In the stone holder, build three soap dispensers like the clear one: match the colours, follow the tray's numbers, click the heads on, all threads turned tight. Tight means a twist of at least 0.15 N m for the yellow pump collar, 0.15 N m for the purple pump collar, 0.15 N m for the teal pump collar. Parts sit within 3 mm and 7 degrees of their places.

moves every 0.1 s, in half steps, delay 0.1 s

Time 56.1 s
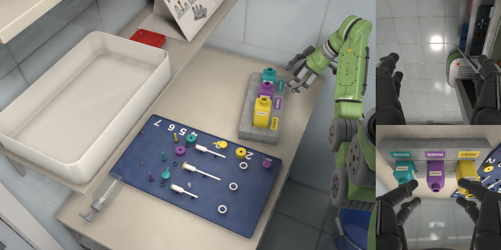C550 R572707476444582514476500403066t518459647i518541647m482541647r482459647e596695402 L433742281500600500550500586126t518574647i518426647m482426647r482574647e507698271

R500456498e500458500 L502456498e500458500
R500456498e500458502 L502456498e500458500
R500458498e500458500 L500460498e500458500
R502460496e500460500 L500464498e500460500
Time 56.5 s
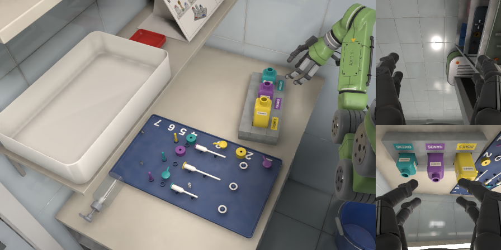C550 R572699476444582514476500403066t518459647i518541647m482541647r482459647e596688402 L433734281500600500551500586126t518574647i518426647m482426647r482574647e507691271

R502470496e500468498 L500472496e500466498
R500484496e498482498 L502484496e502482498
Re500494500
hold
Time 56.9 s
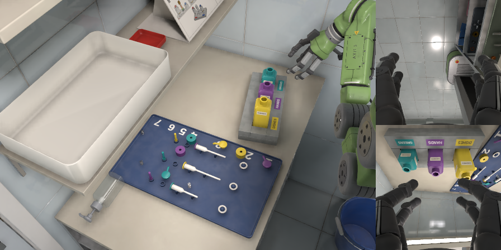C550 R572694476444582514476500403066t518459647i518541647m482541647r482459647e596681401 L433729281500600500550500586126t518574647i518426647m482426647r482574647e507684271

hold
R502496498
Rt500501500i500499500m500499500r500501500 L500498498
R497498494500496500500t500506500i500494500m500494500r500506500
R485504487500492498500t500512500i500488500m500488500r500512500
